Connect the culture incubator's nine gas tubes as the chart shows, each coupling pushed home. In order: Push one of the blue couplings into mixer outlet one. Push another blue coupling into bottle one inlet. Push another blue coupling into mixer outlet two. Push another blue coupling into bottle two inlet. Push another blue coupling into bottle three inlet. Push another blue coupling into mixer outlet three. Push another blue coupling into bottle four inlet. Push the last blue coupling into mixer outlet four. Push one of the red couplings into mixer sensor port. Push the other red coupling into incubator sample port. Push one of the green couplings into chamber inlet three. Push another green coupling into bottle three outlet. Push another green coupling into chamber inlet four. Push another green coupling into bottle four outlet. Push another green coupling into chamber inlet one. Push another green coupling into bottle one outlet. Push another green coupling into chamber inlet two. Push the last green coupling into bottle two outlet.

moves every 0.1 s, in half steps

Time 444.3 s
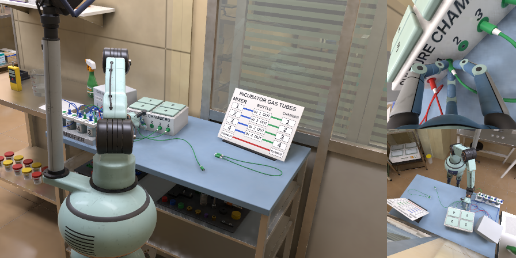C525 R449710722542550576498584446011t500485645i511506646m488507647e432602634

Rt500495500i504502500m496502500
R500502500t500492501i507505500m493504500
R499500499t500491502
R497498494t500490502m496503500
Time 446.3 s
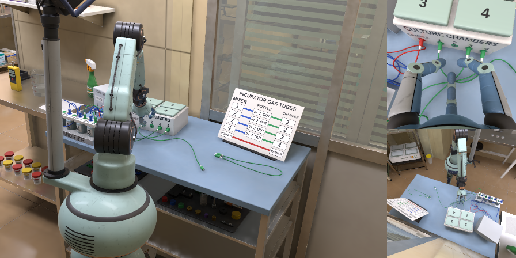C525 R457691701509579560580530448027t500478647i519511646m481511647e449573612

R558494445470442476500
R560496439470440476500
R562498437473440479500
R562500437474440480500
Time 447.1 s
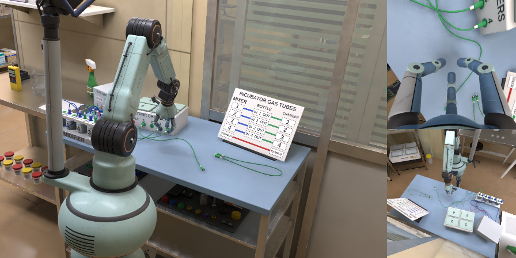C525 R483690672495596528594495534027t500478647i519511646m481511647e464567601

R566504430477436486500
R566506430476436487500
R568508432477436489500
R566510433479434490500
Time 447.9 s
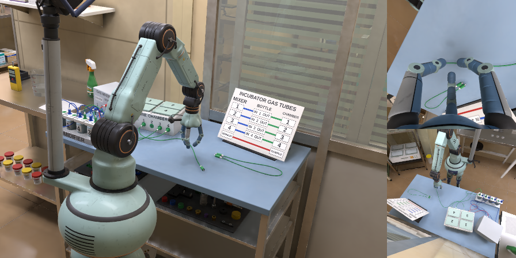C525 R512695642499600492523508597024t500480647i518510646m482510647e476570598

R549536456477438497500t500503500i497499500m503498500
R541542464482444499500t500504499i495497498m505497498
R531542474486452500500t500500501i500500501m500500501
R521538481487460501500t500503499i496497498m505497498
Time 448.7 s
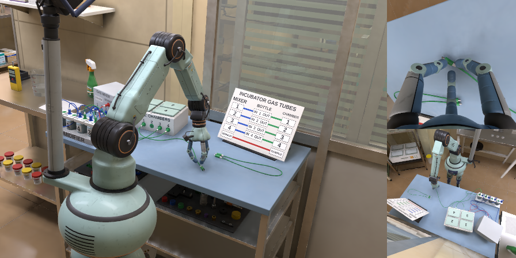C525 R522708632508597475468526591019t500482647i515509646m485509646e484579606

hold
hold
R503502500
R504506499
R506510497500498500500
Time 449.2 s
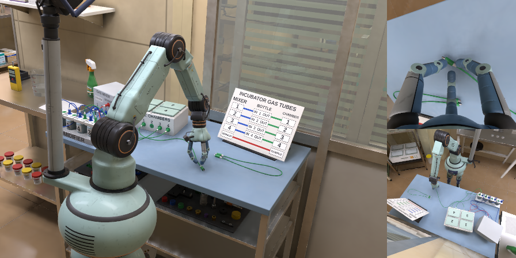C525 R523709632508597475468526591020t500482647i516509647m485509646e485580606

R506510497501496499500
R504510499
R503510497500498500500
R506510497500498500500
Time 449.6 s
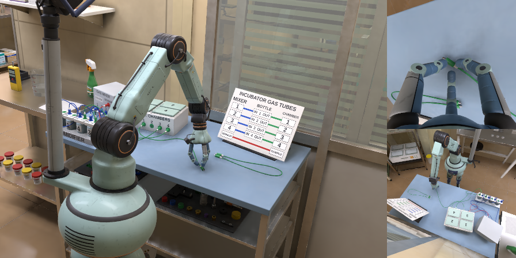C525 R524711632509597476466526590020t500482647i516509647m485509646e486581607

R506510497
R501508499500498500500
R500506500
R500506500
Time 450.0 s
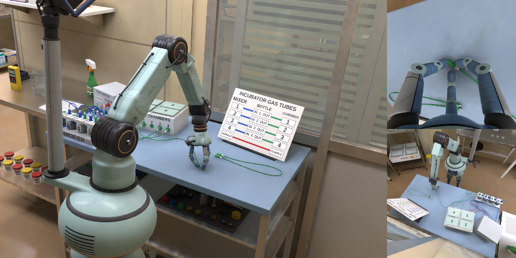C525 R524713631509597476465526590020t500482647i516509647m485509646e486582607

R500506500
R500508500
R500508500
R500508500
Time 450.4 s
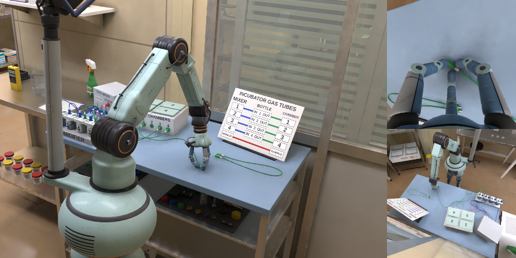C525 R524714631510597476465526590020t500482646i516509647m485509646e487583608

R500500500
hold
hold
hold
hold
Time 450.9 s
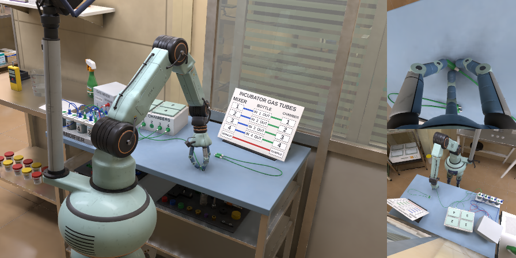C525 R524714631510597476465526590020t500482646i516509647m485509646e487583608

hold
R500504500
R500508500
hold
R500506500
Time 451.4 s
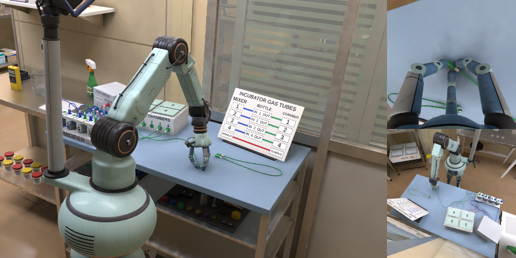C525 R524714631510597476465526590020t500482646i516509647m485509646e487583608

R501506499
R501506496
R501506496t500499501
R501506496
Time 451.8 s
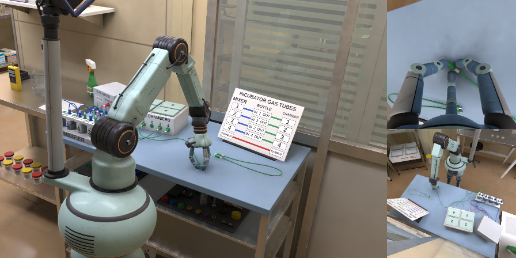C525 R525714631510596476465526590019t500483646i516509647m485509646e487583608

hold
Rt500499501
hold
hold
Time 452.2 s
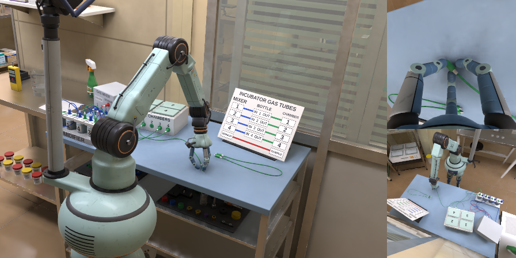C525 R525715630510596476465526590021t500481647i516509647m485509646e487583608

hold
hold
Rt500501500i497498500m502498500
Ri496498500m504498500
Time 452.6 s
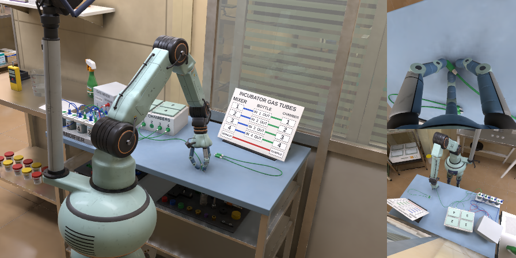C525 R525715630510596476465526590020t500481647i515509647m485509646e487583608

Ri496498500m504498500
Ri496497500m504498500
Ri496497500m501500500
Ri495497500m499500500
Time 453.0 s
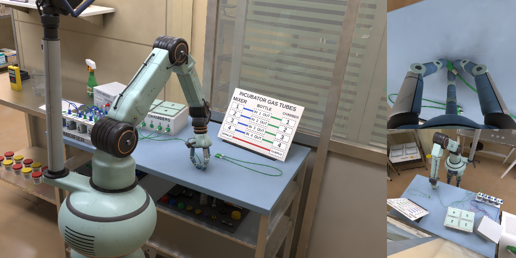C525 R525715630510596476465526590016t500480647i511506647m487507647e487583608

Rt500508497i493496496m508495496
hold
hold
R500498500i493496496m508495496
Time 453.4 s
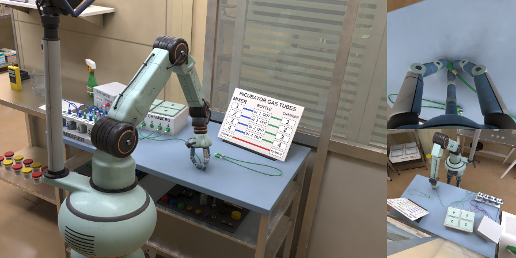C525 R525715630510596476465526590014t500481647i510506647m488507647e487583608

R500488500t500508497i492496495m509495495
R500476500t500509496i490495494m510494494
R500464500i489495494m511494494
R500470500i488495493m512494493
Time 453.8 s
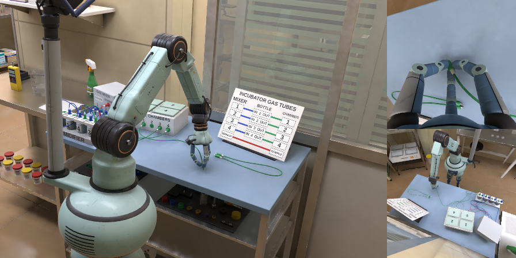C525 R525710631510597476465526590009t500485645i510505646m489506646e486580605

Rt500507497i487495493m513494493
Rt500508497i486494492m514493492
Rt500509496i485494491m515493491
Ri484494490m516492490
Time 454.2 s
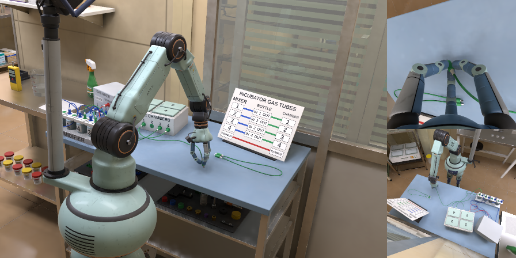C525 R525708630510597476465526590009t500486645i510505646m489505646e485579605

R492488503501500501500t500510495i483493490m517492490
R483474509504500501500i482493489m518491489
R473458513506498503500t500511494i481493488m519491488
R463444517506498503500t500512493i480492487m520491487
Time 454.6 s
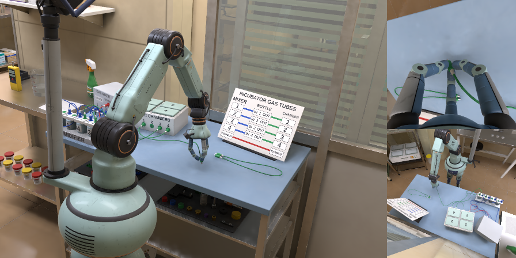C525 R521703632509597479464523590008t500486645i509505645m489505645e482575602

R448432524509498503500t500513493i479492486m521490486
R435426531511498506500i478491485m522490485
R424428534511498508500t500513493i477490484m523489484
R415434540513498507500t500514492i476490483m524489483
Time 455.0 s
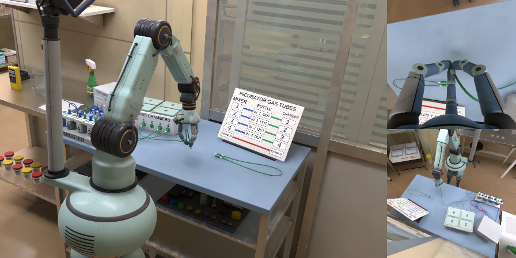C525 R507688639506599486462515591008t500486645i509505645m490506645e471566595

R410444546511498506500
R404450549511498506500t500515492i475489482m525488482
R403458547511498508500
R400460550511498508500
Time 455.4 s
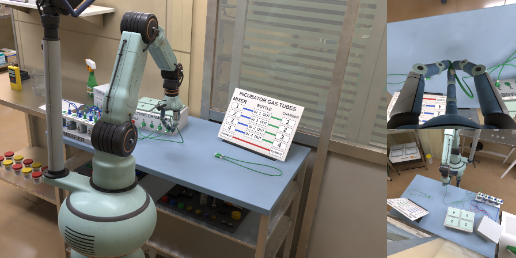C525 R487676649502600495460506591007t500487645i509505645m490506645e460560589

R400464550513496507500
R397468550513496507500
R397470550514498508500i474490482m526488482
R397470550513498507500
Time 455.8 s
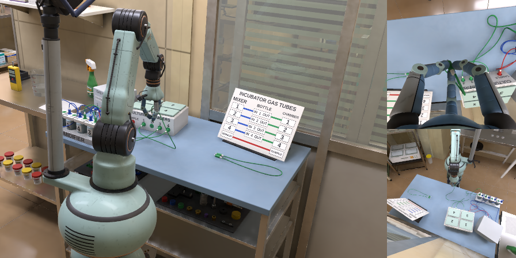C525 R465669660498600504458495591007t500487645i509505645m490506645e453558586

R397470547513498507500
R397470547513498507500
R396474546514496508500
R391476544514496508500
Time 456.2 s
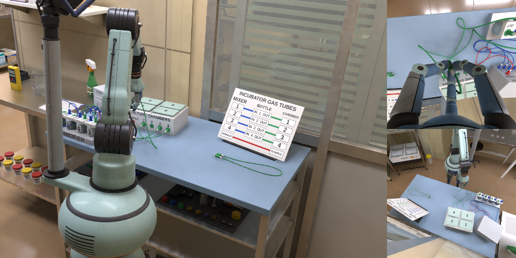C525 R442662670494599513456485589007t500487645i509505645m490506645e447557586

R391480542514498508500
R390484540514498508500t500517490i477486482m524486482
R390490537513496507500
R387494535513496507500
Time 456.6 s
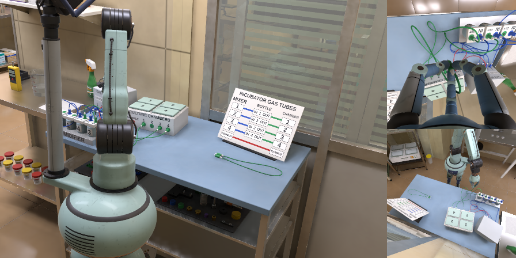C525 R418659678489597523455475586007t500487645i509504645m490505645e441559589

R387500532514498508500
R388506530514498508500
R384512532513496507500
R386518533511496506500
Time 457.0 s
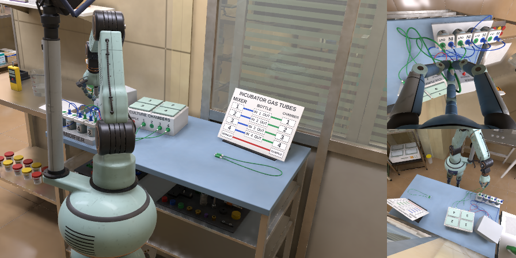C525 R393659685484594531455465582007t500487645i509504645m490505645e433562594

R408520527510498504500
R439516519
R458512514504500504500
R460512514
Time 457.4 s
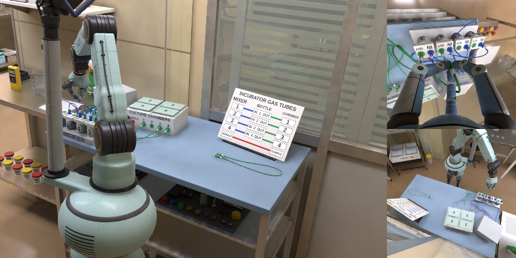C525 R378662690482592535455460580007t500487645i509504645m490505645e426566600

R460516514504498501500
R459520513
R463524512
R468528510503500503500
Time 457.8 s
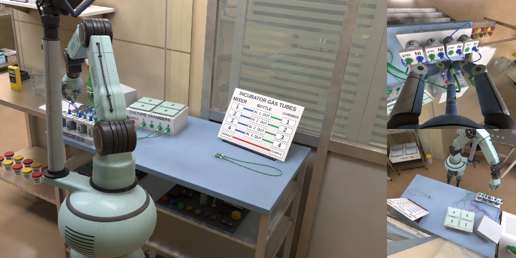C525 R369667693481591537455459579007t500487645i509504645m490505645e421570604

R472532509
R475536506
R480540506
R486540509
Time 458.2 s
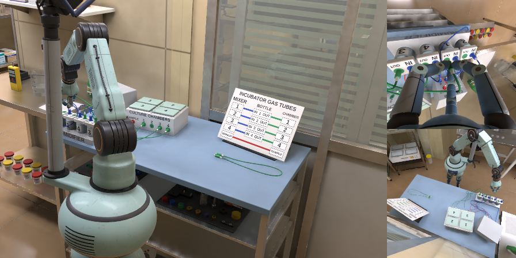C525 R364674694480591537455458579007t500487645i509504645m490505645e417575607

R493538518
R502532527
R509522531
R514510534
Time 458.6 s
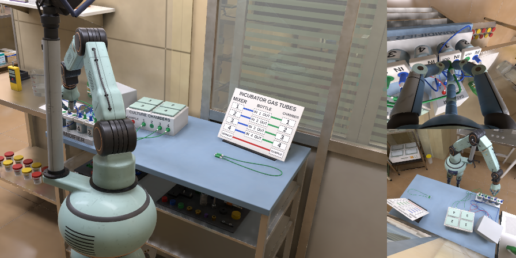C525 R363681700480591537455458579007t500487645i509504645m490505645e415580613

R514502528
R514502523
R511500517
R509500514
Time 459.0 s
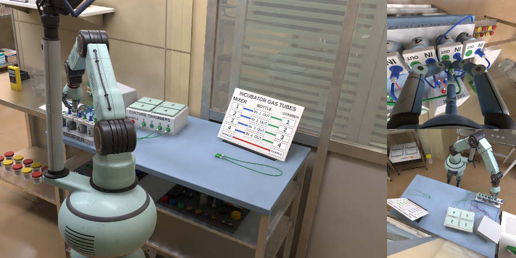C525 R366681705480590538455457579007t500487645i509504645m490505645e416583615

R506500508
hold
hold
hold
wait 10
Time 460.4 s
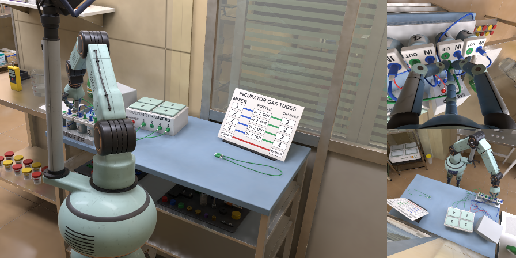C525 R367681706480590538455457579007t500487645i509504645m490505645e416583616

hold
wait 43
R499502501499500499500
R499504501496500499500
R499506501494500497500
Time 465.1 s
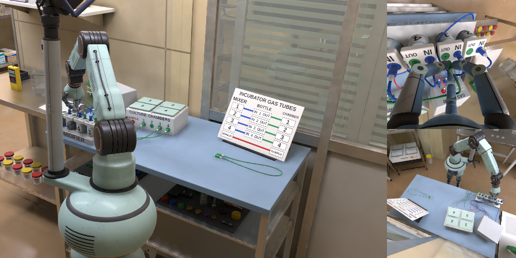C525 R367682706480591536455459579007t500487645i509504645m490505645e416584616

R500506500
R500504500496500499500
R500506500496500499500
R500508503
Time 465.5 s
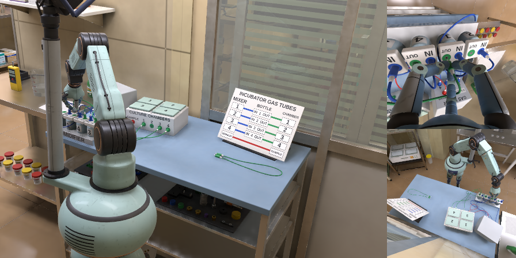C525 R367683706482592534455462580007t500487645i509504645m490505645e415585618

R500510500
R500510500
R500508500
R500508500
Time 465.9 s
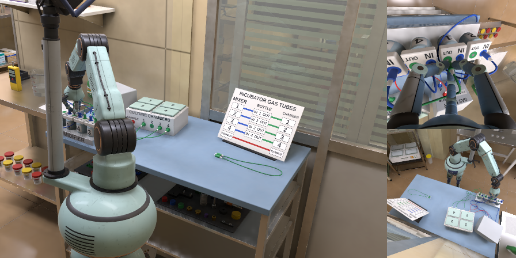C525 R367685706482593533454462581007t500487645i509504645m490505645e415586618

R499508501
R500508503
R499508501
R499512501
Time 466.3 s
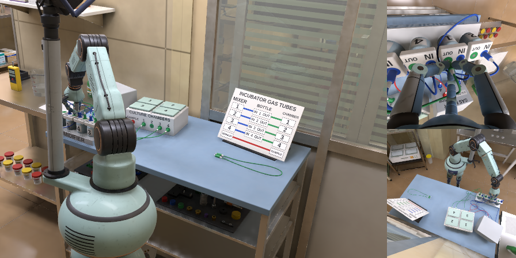C525 R367686706482592534454462580007t500487644i509504645m490506645e414587619

R499514501
R499514501
R499516501
R499518501
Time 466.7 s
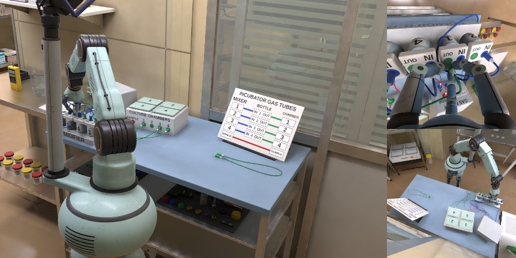C525 R367687707482592534455461580007t500488644i509504645m490506645e414587619

R499520501
R499522501
R500524503
R501526501
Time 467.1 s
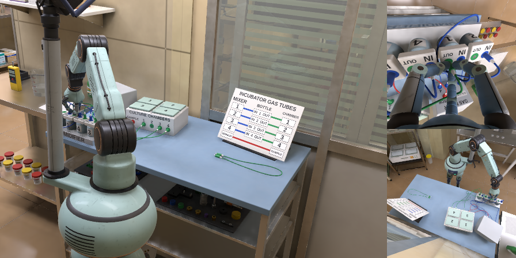C525 R367687707482592534455461580007t500488643i509505645m490507645e414588619

R500526500
R499520501
hold
hold
R499512501t500514493i478487484m522486484
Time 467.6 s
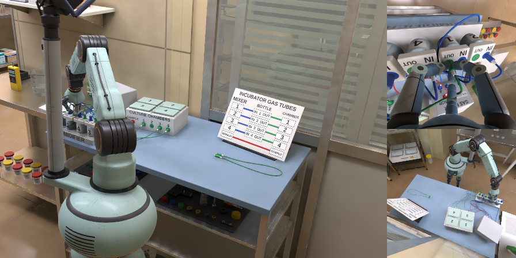C525 R367688707482592534455461580007t500488643i509505645m490507645e414588619

R499506501t500512494i480489486m520487486
R499500501t500511495i481490488m519488488
R500496500t500510495i482491489m518489489
R500496500i483491489m517490489
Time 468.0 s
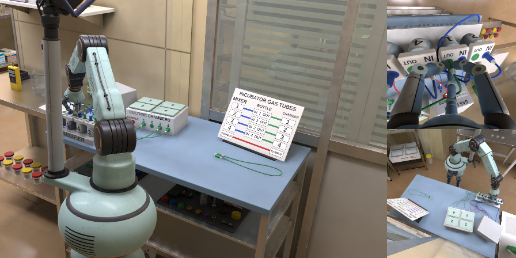C525 R367688707482593533454462580008t500487645i509504645m490506646e414588619

Rt500510495i484492490m517490490
Rm516491490
Rt500510495
hold
R500500500t500506497i490496494m510494493
R500502500t500498500i500502499m500500498
Rt500493502i508506501m493505501
Rt500492502i509507501m492505501
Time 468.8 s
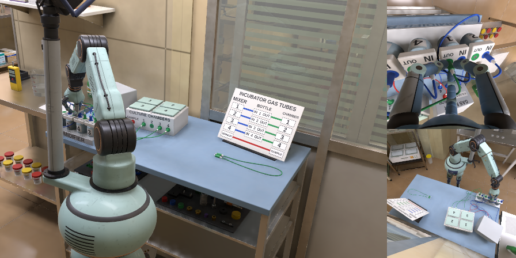C525 R367688707482592534454462580016t500482646i513507646m487508645e414588619

Rt500493502i509506502m492505502
R500498500t500497500i504503500m493504501
R500494500i501501500m494503501
R501490499
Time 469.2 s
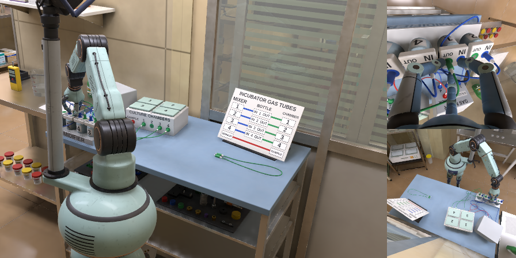C525 R367687707482592533454462580028t500478646i519511646m481511646e414587619

R504486493m496502501
R507482487t500501500
R513482479i500499500m498501501
R517480474
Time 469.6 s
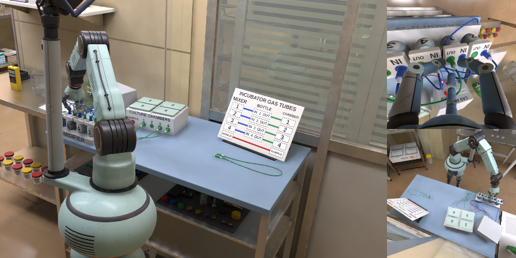C525 R369683703482592534454462580029t500479646i519511646m479512647e416584616

R511466480m500500501
R506452489m502499499
R504440493m503498499
R504434493
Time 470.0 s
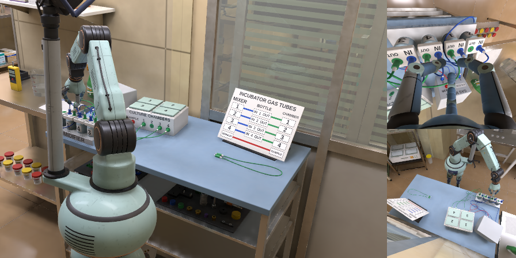C525 R370672700482592534454462580027t500479646i519510646m480511647e419578611

R504432493
R507438493497500500500t500493500i505504500m495503500
R528456491492510503500
R557474488486522506500
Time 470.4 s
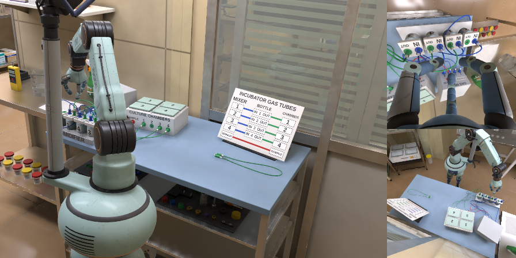C525 R375661698482593531459464584037t500473646i522513646m477513647e422572607

R583486487480530509500
R605488485476538510500
R623494484475544511500
R638500482473548513500
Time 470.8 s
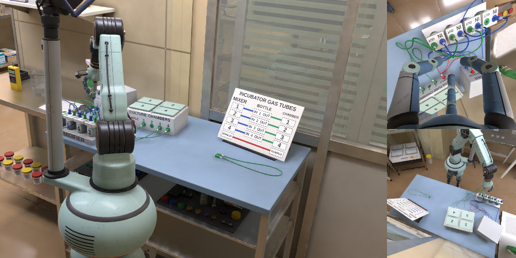C525 R399659695481596520489478597040t500472646i524514646m476514647e432569605

R641508482473546513500
R644514485472548511500
R640518484475546511500
R641522482477546511500
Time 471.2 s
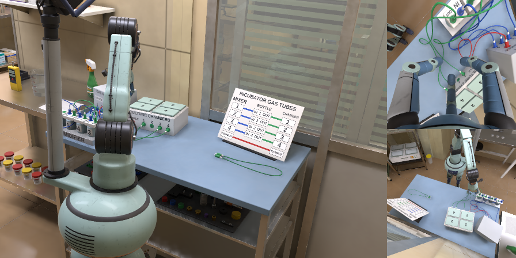C525 R430662691476597509525498597040t500472646i524514646m476514647e445568605

R643524481479546510500
R640524481479546510500
R638526479479546510500
R640528478480546511500
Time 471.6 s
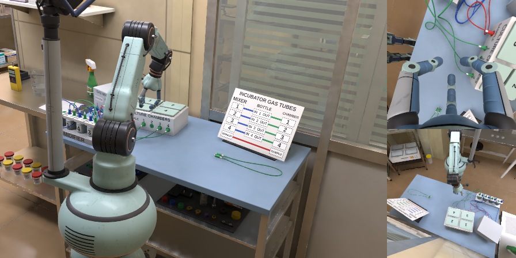C525 R460667686470595503556515581040t500472646i524514646m476514647e458571608

R640532475482546513500
R641532474483546511500
R638532474485546510500
R636534471484546510500
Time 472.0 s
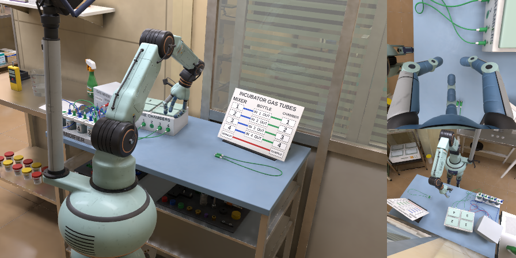C525 R490674681462592503578531555040t500472646i524514646m476514647e475578610

R636536468485548513500
R637538467485548513500
R634542467486548511500
R633546465487550513500
